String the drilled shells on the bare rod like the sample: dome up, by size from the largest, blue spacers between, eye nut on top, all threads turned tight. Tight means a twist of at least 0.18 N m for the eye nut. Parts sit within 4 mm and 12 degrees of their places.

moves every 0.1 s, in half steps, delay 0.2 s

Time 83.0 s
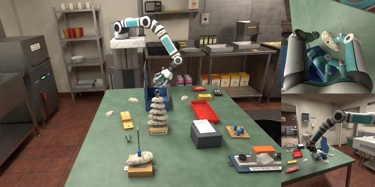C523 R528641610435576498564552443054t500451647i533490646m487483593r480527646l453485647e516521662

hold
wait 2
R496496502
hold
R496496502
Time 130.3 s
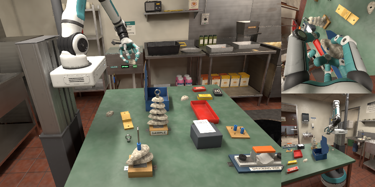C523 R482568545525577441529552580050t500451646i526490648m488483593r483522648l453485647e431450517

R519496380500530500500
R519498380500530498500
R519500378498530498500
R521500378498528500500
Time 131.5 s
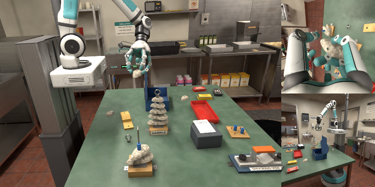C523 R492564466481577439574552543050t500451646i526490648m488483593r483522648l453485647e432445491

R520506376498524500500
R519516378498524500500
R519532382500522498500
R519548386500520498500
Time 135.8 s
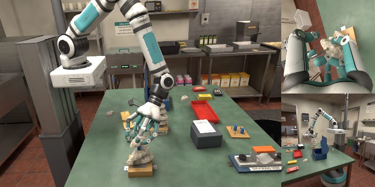C523 R491617407454576454585553503050t500451646i526490648m488483593r483522648l453485647e478478457

R496512500
R498502500
hold
hold
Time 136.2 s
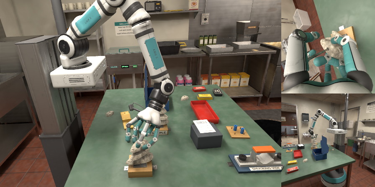C523 R491622407454576454585553503050t500451646i526490648m488483593r483522648l453485647e480482456

Ri508497500r495507500
Ri506498499r496505499
Ri506498499r496505499
Ri508498499r496507499
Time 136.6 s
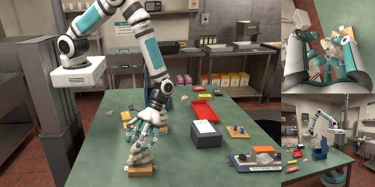C523 R491622407455576454585552503051t500451646i528489647m488483593r481524647l453485647e480482456

Ri505499500r497505500
Ri504500500r499504500
hold
hold
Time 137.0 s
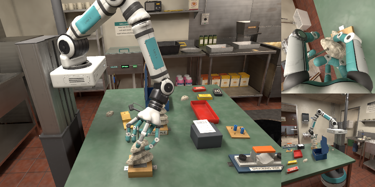C523 R491622407455576454585552503056t500451646i536487647m488483593r477530647l453485647e480482456

hold
R509480511
R524464524
R539464533500492500500
R551472538500486500500
R563482539500480500500
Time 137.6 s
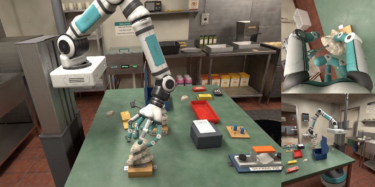C523 R493619409455576454585552503057t500451646i537488647m488483593r478531647l453485647e479479458

R573494540500476500500
R586498545500470500500
R596498553500462500500
R603498556500456498500
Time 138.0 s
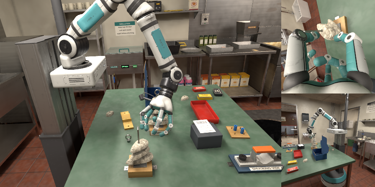C523 R506614417460576449584552513057t500451646i537488647m488483593r478531647l453485647e482479467

R603500554500454498500
R600500552502452500500
R600498552502450500500
R600498552500450498500
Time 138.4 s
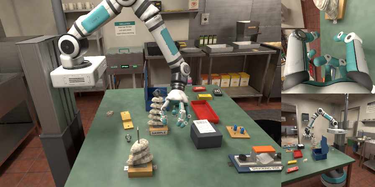C523 R529614428477576439577553537057t500451646i537488647m488483593r478531647l453485647e487482477

R600498552500450498500
R602498552502448498500
R602498552502448498500
R602498550500448498500
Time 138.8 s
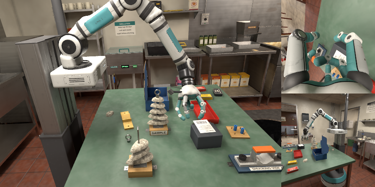C523 R556614441504576435554553566057t500451646i537488647m488483593r478531647l453485647e490486484

R600502550500450498500
R600510548502452498500
R598522546502454500500
R594540545502456500500
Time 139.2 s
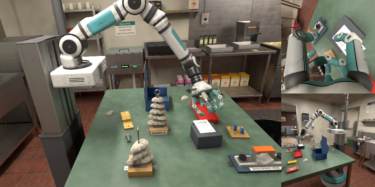C523 R580614453529576442525553581057t500451646i537488647m488483593r478531647l453485647e493491489

R587556541502458498500
R573568532500464498500
R556572524500470498500
R537560515502480498500
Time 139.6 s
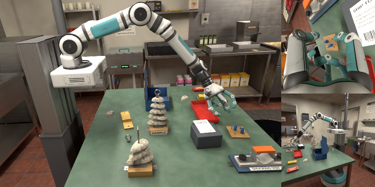C523 R602623464545577455496552585057t500451646i537488647m488483593r478531647l453485647e499504490

R521538506502488498500
R508518501
hold
hold
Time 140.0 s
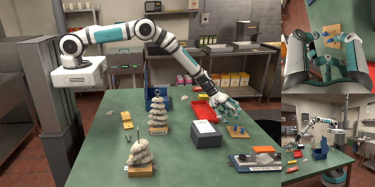C523 R612636469552577463482552583057t500451646i537488647m488483593r478531647l453485647e503519490

hold
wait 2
R498498496
R496498494
hold
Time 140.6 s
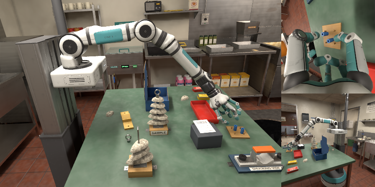C523 R612637469553577464482552584057t500451646i537488647m488483593r478531647l453485647e503520490

hold
R498496498
hold
Ri494502501r504495501
hold
Ri494502501r504495501
